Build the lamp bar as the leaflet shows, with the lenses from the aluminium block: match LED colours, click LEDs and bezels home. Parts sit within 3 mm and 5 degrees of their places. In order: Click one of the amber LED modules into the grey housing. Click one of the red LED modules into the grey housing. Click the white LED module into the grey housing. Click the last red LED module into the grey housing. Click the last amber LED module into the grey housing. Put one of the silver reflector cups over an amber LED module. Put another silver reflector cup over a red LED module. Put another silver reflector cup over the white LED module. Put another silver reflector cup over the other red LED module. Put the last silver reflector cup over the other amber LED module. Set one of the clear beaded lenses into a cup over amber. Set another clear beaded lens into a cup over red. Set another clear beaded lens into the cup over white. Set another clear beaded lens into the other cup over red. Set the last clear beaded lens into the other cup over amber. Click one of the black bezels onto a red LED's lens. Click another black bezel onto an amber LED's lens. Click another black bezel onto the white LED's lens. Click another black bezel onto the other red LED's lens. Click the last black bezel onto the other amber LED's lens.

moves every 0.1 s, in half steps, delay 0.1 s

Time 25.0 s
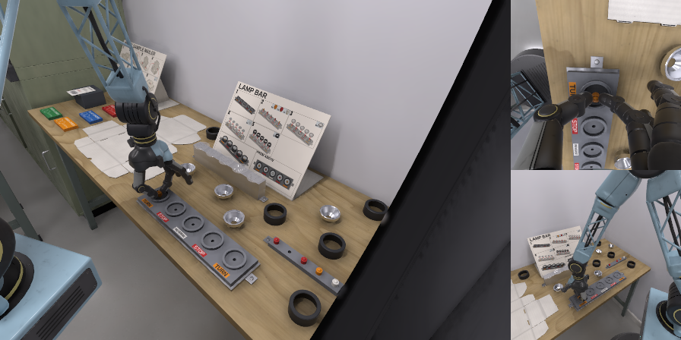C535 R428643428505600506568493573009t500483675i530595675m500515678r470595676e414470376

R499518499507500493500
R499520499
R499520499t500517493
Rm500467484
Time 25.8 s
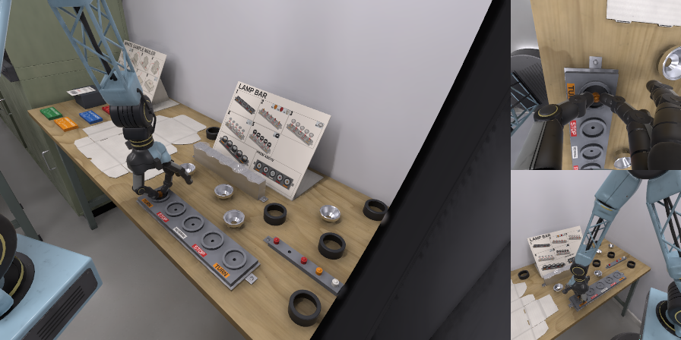C535 R428644428507600507568491573009t500484674i530595676m500516678r470595676e412470377

hold
hold
R499498499t500515494i500499501m500473487
R499496499499500501500t500512495m500476489
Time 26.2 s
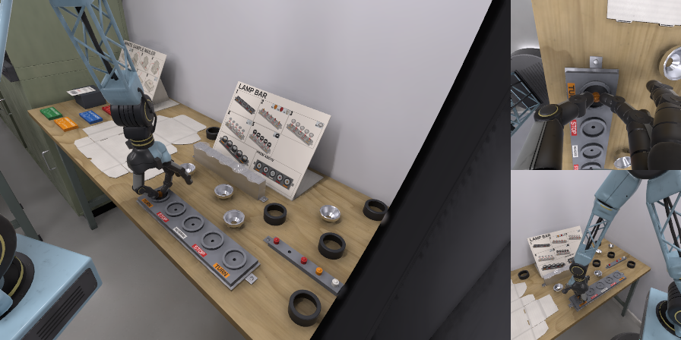C535 R428644428506600506568491573009t500484674i530595676m500516678r470595676e413470377

R500494500497500503500t500511496m500479491
R500494500496500504500t500510496m500481492
R500490500496500504500t500509497m500482493
R499488501m500484493
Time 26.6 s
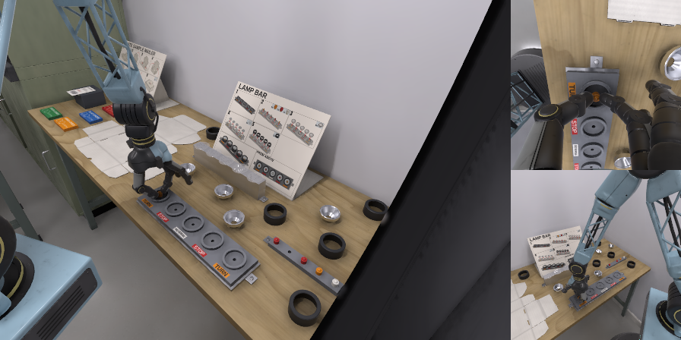C535 R428643428504600504568494573008t500484675i530594677m500515678r470595676e415470376

R500490500499500501500t500508497m500486495
R500500500499500501500t500502500i500503499m500494498r500502499
R500508500t500502499i500504498m500493497r500503499
R500514500t500501500m500494498
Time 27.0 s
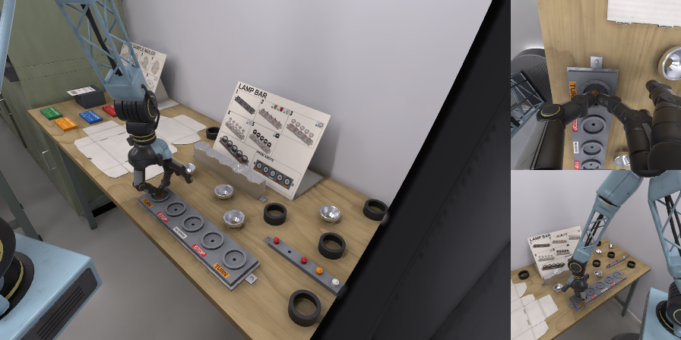C535 R428642428503600503568495573000t500488674i530596676m500509676r470596675e416470375

R499516499t500500501i500505497m500497499r500505498
R499516499t500500501i500508496r500507496
Ri500508496m500495499r500508496
Rt500501500i500504498m500494498r500505497
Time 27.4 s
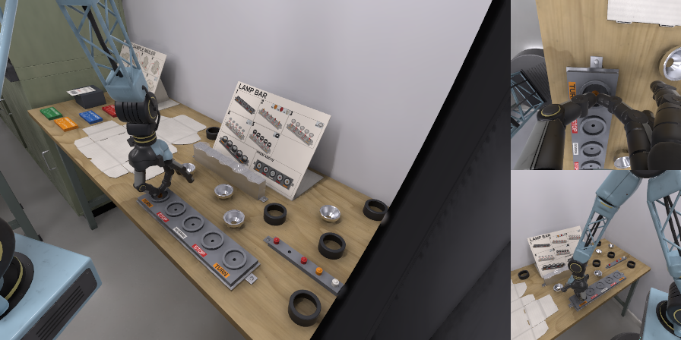C535 R428643428503600503568495573000t500490673i530604672m500510676r470603672e416470376

Ri500499500m500492498r500501500
Rt500502500i500496502m500491497r500496502
Ri500495503m500490497r500494503
R499508499t500501500i500499501m500492497r500497501
R499500499t500494502i500510494m500501500r500509494
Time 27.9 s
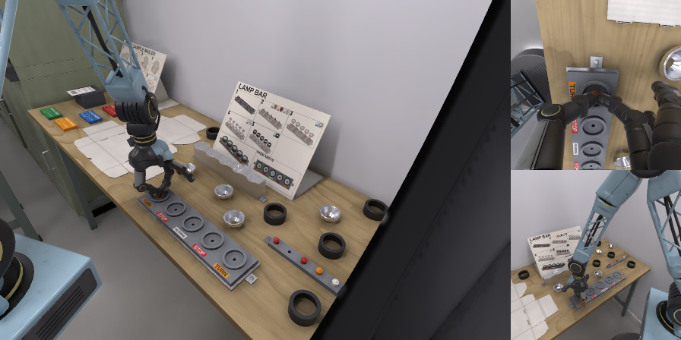C535 R428642428503600503568495573000t500490673i530601674m500510676r470600673e416470376

R499492499t500487502i500518489m500510501r500516490
R499488499t500485503i500518488m500514502r500516489
R500488500t500488502i500514489r500513491
Rr500509493
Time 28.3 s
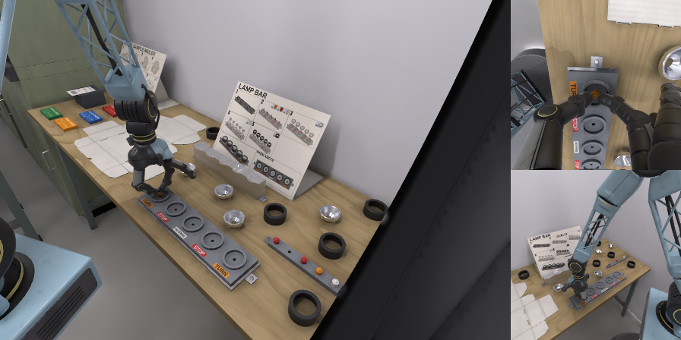C535 R428641428503600503568495573017t500479675i530619662m500519677r470615664e416469374

Rt500497500
Ri500505496r500505496
hold
R500498500
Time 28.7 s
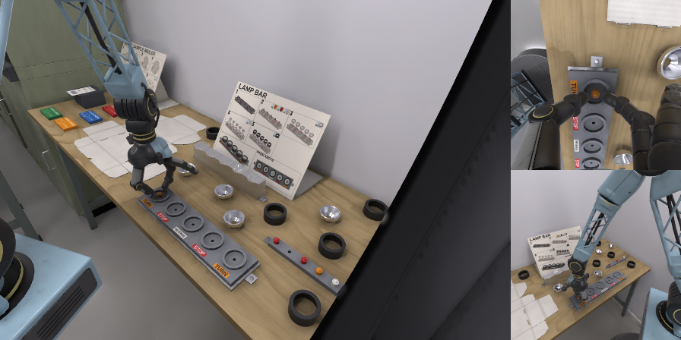C535 R428640428503600503568495573026t500474676i530620661m500523678r470624657e416469374

R500484500i500504496
R504466499
R524454490
R549454478i500504496
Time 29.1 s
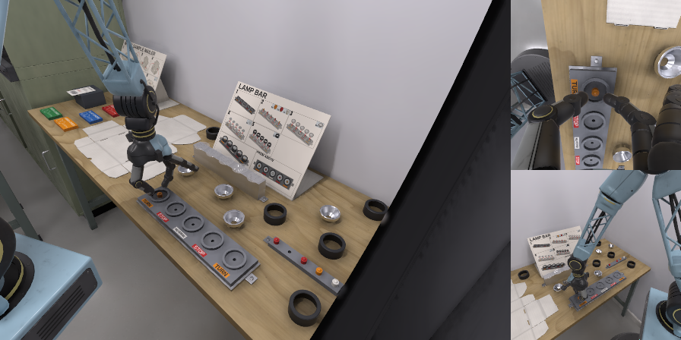C535 R428636428503600503568495574026t500474676i530622660m500523678r470625656e415466369

R574470466499500501500
R590488459
R600502455499500501500e556500474
R604506453
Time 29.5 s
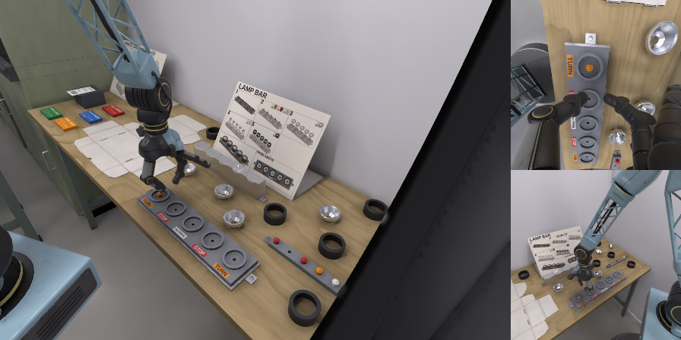C535 R443631421503600503567496574026t500474676i530621660m500523678r470625656e423464361

R607506450
R605506452499500501500
R604504453
R605506452
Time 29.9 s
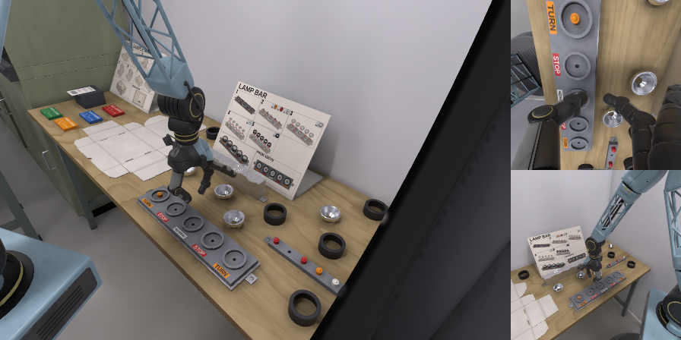C535 R465632411501600502567497574026t500474676i530621660m500523678r470625656e435465356

R604506453
R604506453
R605506452499500499500
R605506452497500500500
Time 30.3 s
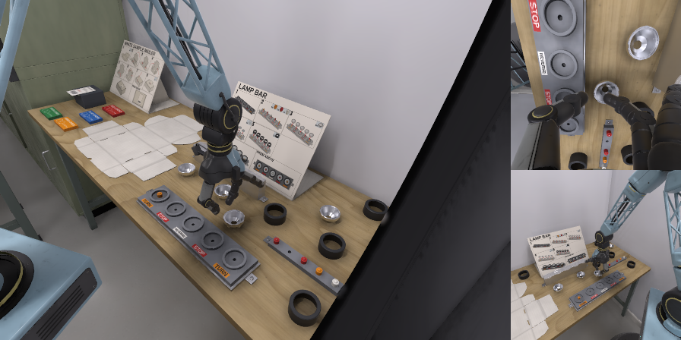C535 R486633401501600502567498574026t500474676i530621660m500523678r470625656e445468351

R604506453
R601508453
R596512456
R586520461e556528479
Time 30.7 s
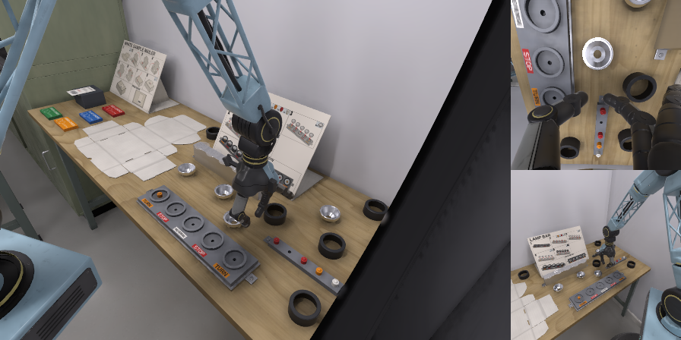C535 R507635391500600501567499574026t500474676i530621660m500524678r470625656e456473346

R565534471
R541546481
R518546493
R506536500
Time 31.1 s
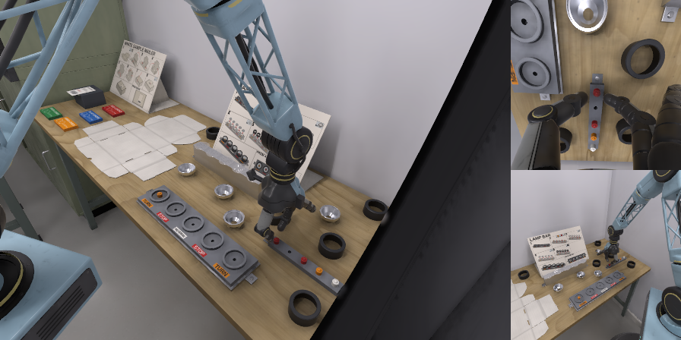C535 R519643386500600501568499574026t500474676i530621660m500524678r470625656e466479346

R500520500500500500500
hold
hold
hold
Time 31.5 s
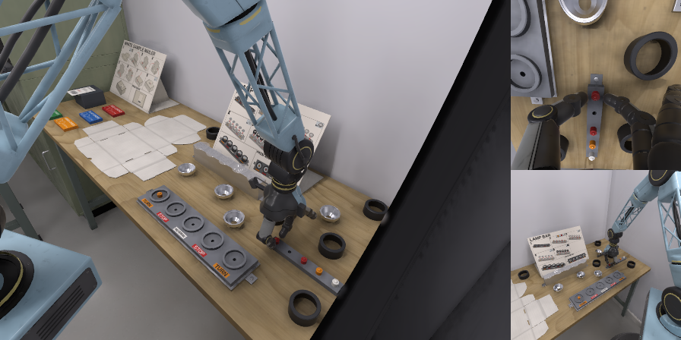C535 R519646386500600501568499574026t500474676i530621660m500524678r470625656e468481347

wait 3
Rt500503500i500503497m500496500
R499502501t500505500m500495500
Rm500495500
Rt500505500m500495500
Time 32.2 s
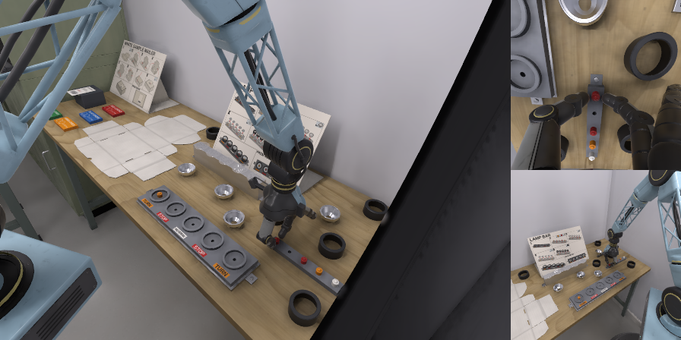C535 R519646386500600501567499574019t500478676i530621661m500519678r470625656e468481347

Rt500505500m500495500
Rt500505500m500495500
Rt500501500m500499500
Rt500502499i500503497m500495498r500498502
Rt500505498i500499500m500490496r500493506
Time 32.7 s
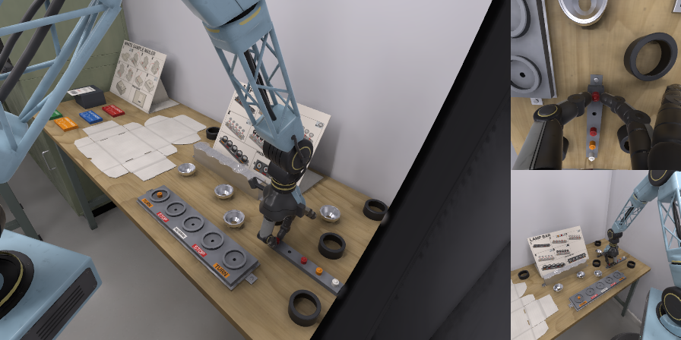C535 R519646386500600501568499574013t500481676i530620661m500517679r470625656e468481347

Rt500506497i500495504m500489495
Rt500507497i500493505m500489496r500493506
Ri500495504r500492506
Ri500497502r500492506
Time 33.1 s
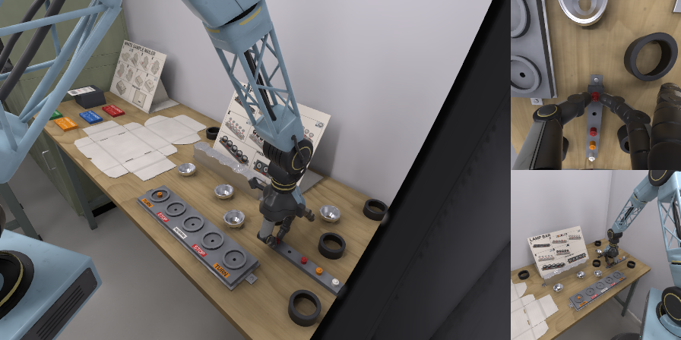C535 R519646386500600501568499574011t500481676i530611668m500515678r470618663e468481347

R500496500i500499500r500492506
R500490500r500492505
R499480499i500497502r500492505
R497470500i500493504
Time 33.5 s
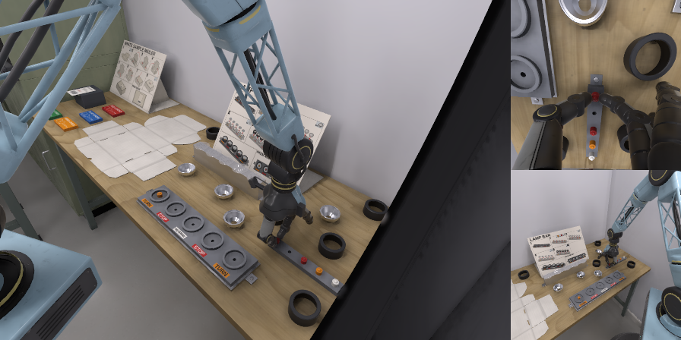C535 R519645386500600501568499574011t500481676i530608670m500515678r470608670e467480346

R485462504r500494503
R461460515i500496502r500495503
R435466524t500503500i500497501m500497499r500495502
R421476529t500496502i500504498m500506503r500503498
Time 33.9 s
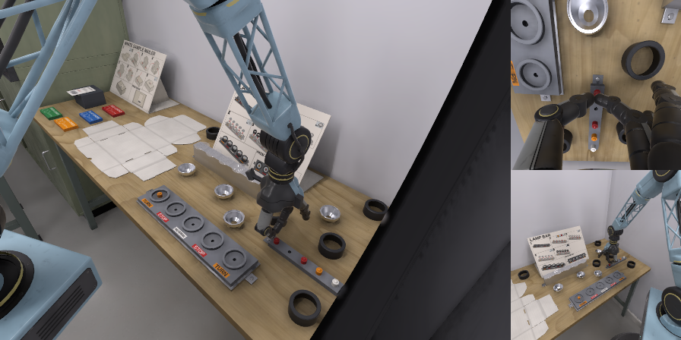C535 R512637389501600501567499574000t500486674i530601674m500507675r470601674e459474345

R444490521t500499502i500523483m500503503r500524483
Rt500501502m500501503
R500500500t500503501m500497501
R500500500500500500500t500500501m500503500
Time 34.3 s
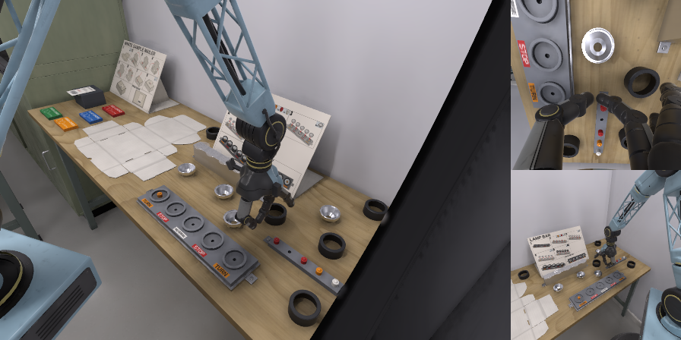C535 R505635391501600501567499574001t500485676i530621660m500510678r470621660e455472347

Rt500495500m500507500
Rt500491500m500511500
R501500499t500489500m500512500
hold
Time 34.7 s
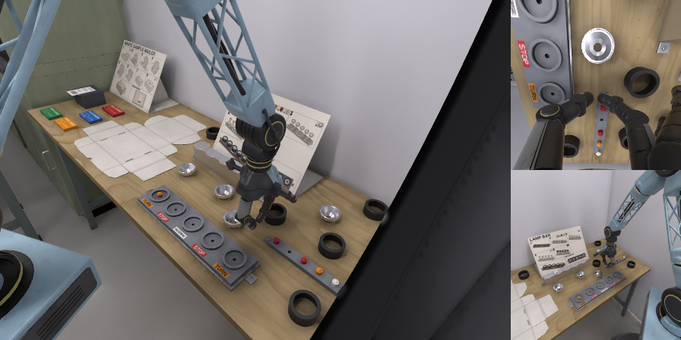C535 R505635391501600501567499574012t500481676i530624657m500517678r470624657e454472347

hold
hold
hold
hold
hold
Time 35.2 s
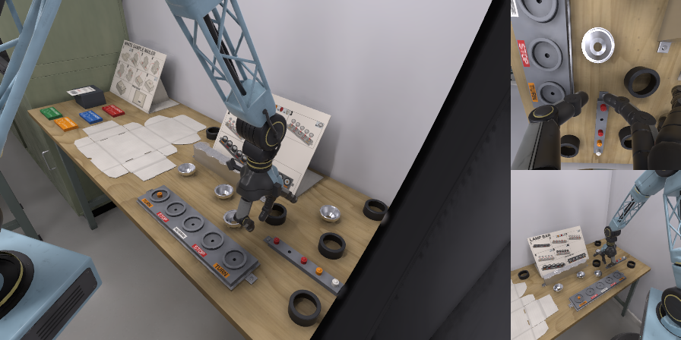C535 R505635391501600501567499574026t500475676i530624657m500523678r470624657e454472347

R504484499
R515474496
R545492485
R569524475
R572550475
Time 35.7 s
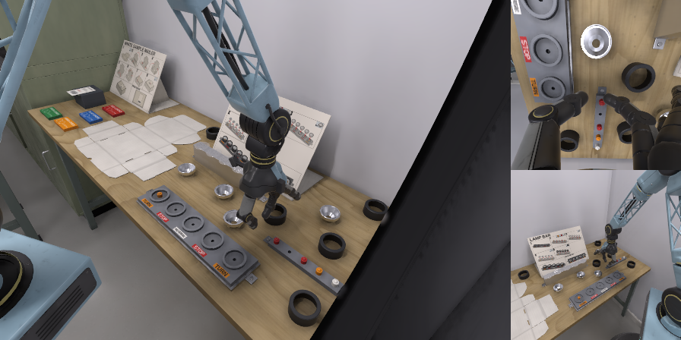C535 R510633389501600501567499574026t500474676i530624657m500523678r470624657e458473345

R552556481
R523552491500500500500
R508540497
R500522500
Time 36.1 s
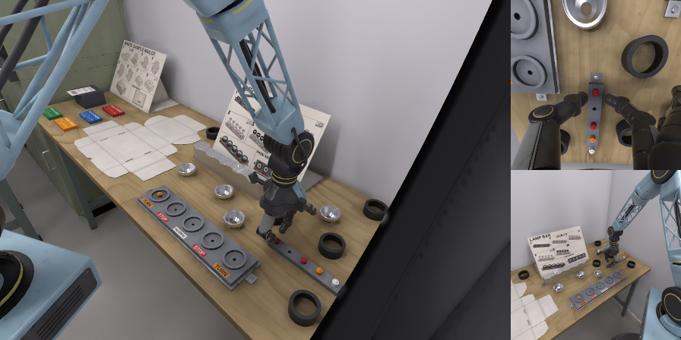C535 R519645386500600501567500574026t500474676i530624657m500523678r470624657e467480347

hold
hold
hold
hold
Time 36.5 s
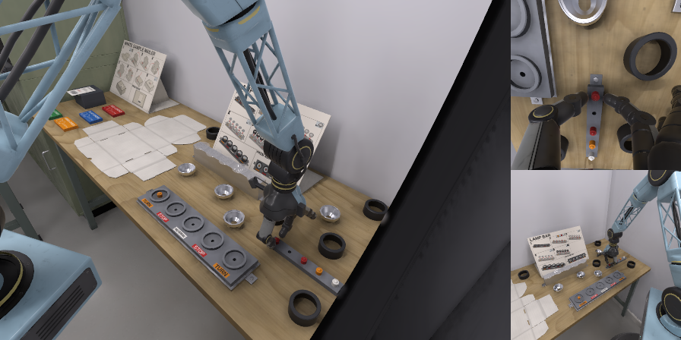C535 R519646386501600501567499574026t500474676i530624657m500523678r470624657e468481347

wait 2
R500502500t500504500m500497500
Rt500506500m500495500
R500502500
Rt500506500m500495500
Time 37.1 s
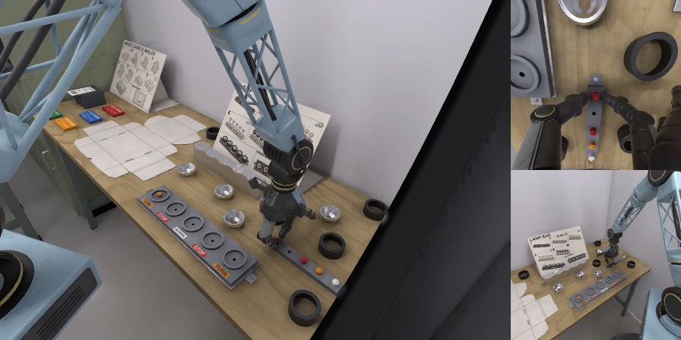C535 R519646386500600501567499574017t500479676i530624657m500519678r470624657e468481348

Rt500506500m500495500
Rt500506500m500495500
Rt500502499m500499499
Rt500504498i500499502m500494498r500498502
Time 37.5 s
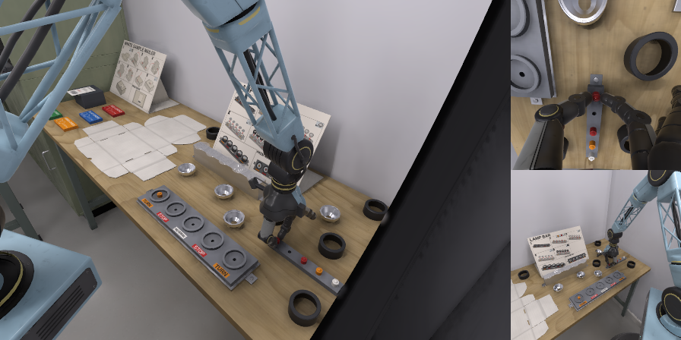C535 R519646386501600501567499574012t500482677i530624657m500517679r470624657e468481348

Rt500507497i500496504m500490496r500493506
Rt500507497i500493506m500489496
Rt500507497i500493506m500489496r500492506
Ri500492506r500492506
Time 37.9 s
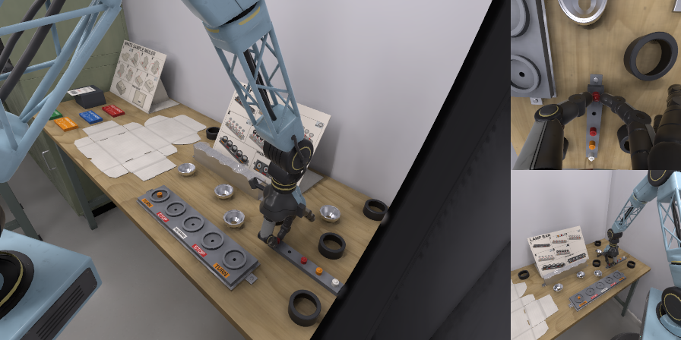C535 R519646386500600501567499574011t500483676i530619662m500517678r470618663e468481348

Ri500492506r500492506
Rt500503499i500498502m500494498r500498501
Rt500499500i500504497m500499500r500504497
R499498499m500501500
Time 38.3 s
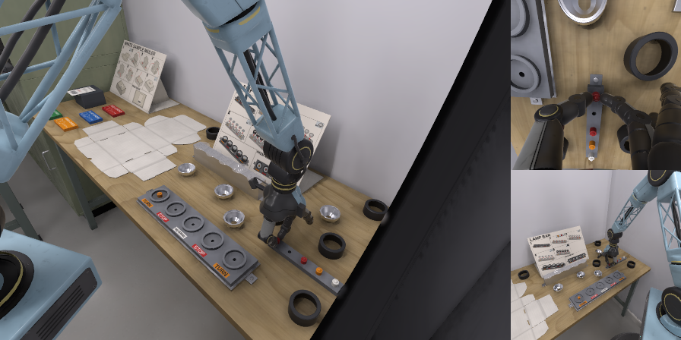C535 R519646386501600501567499574012t500482676i530616664m500517678r470612667e468481348

Rt500499500i500504496
Rt500499500i500501499m500501500
Ri500501499m500501500r500501499
Rt500495500i500501499m500505500r500501499
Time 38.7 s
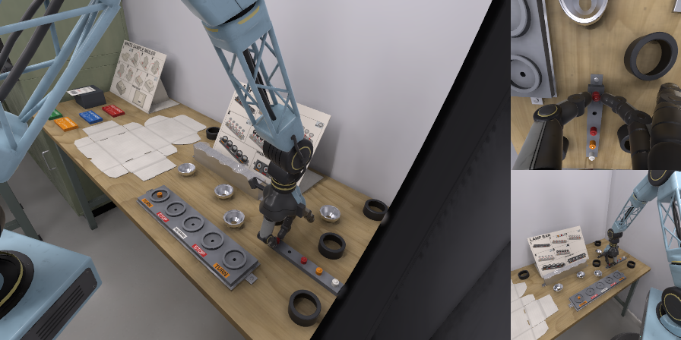C535 R519646386501600501567499574015t500481676i530613667m500519678r470617664e468480347

Ri500503498r500504496
Ri500505496m500503500r500506495
Ri500514489r500506495
Ri500511490r500505496
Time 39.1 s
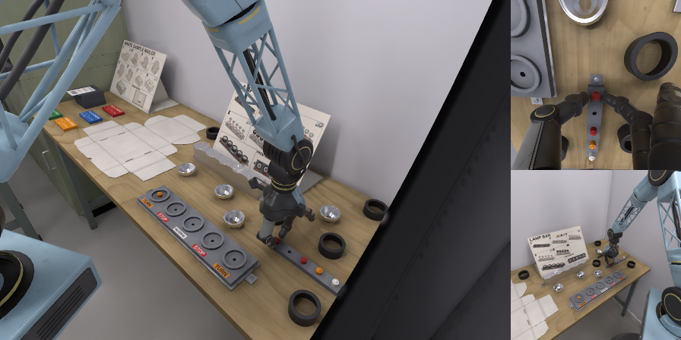C535 R519646386501600501567499574023t500476676i530615665m500523678r470622659e468480347

Ri500510491
R500498500i500505496
Ri500505496
hold
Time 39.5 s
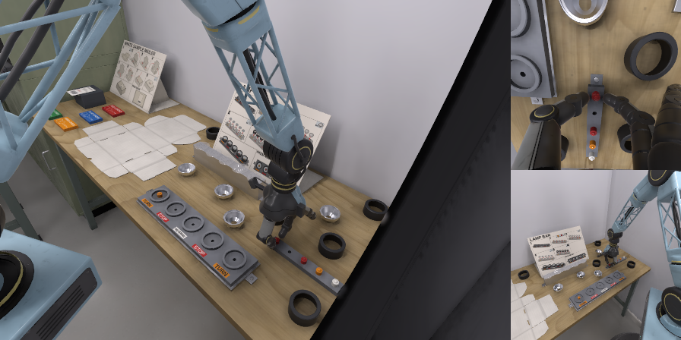C535 R519646386501600501567499574023t500476676i530623659m500523678r470624657e467480347

hold
R500502500t500502500m500497500
Rt500506500m500494500
R500502500
Rt500506500m500494500
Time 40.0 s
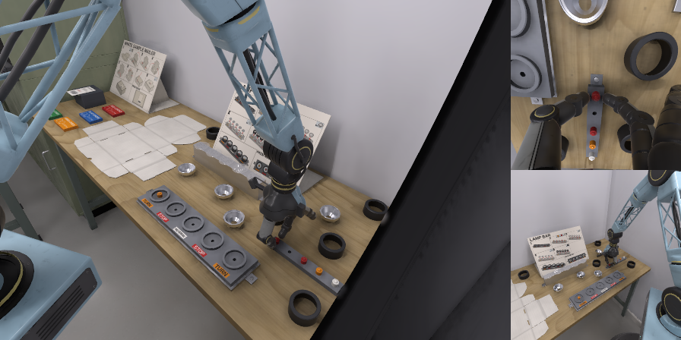C535 R519646386500600501567499574017t500479676i530623658m500519679r470624657e468481348

Rt500506500m500494500
Rt500502499i500501499m500497499
Rt500504498i500499501m500492497r500497503
Rt500506496i500495504m500488494r500493506
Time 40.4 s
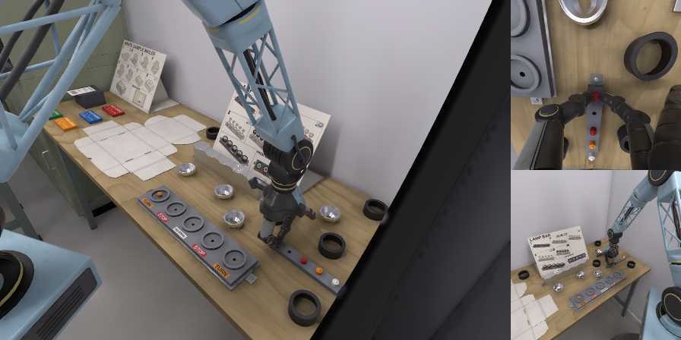C535 R519646386501600501567499574012t500482677i530623658m500517679r470624657e468481347

Ri500491507
Rt500507498i500491507m500487495r500492506
Ri500492506m500489496r500492506
R500496500t500508498i500492505r500492506
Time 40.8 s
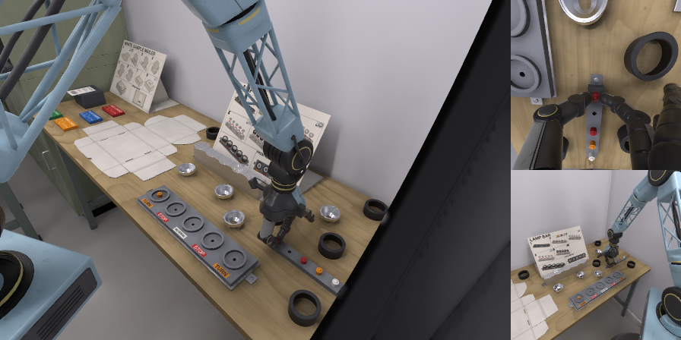C535 R519646386500600501567499574010t500482676i530614666m500515678r470615665e468481348

R500490500i500492505r500492505
R500480500i500492505r500492505
R499468501i500492505r500492505
R485462504i500492504r500492505
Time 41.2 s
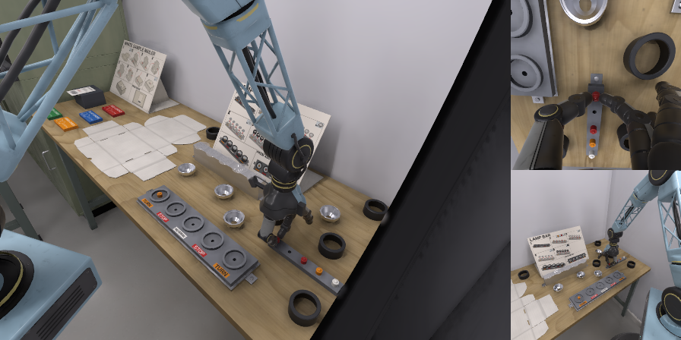C535 R519643386501600501567499574010t500482676i530605671m500516678r470606671e466479346

R462460513
R435468524
R417476531i500496502
R406486534
